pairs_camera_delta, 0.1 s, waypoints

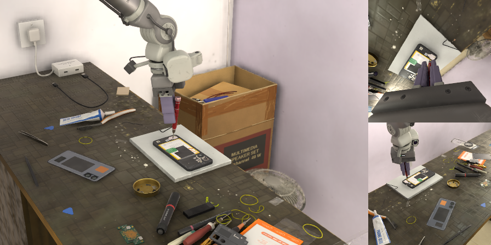R -35 -14 1346, 11 92 38, 14 -40 91, 10. Camera 667, 1 -89 -45

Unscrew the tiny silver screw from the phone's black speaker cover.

position x=+1 y=+4 z=-5 rotation rx=+2.8 ry=-30.9 rz=-13.2 grip=-9
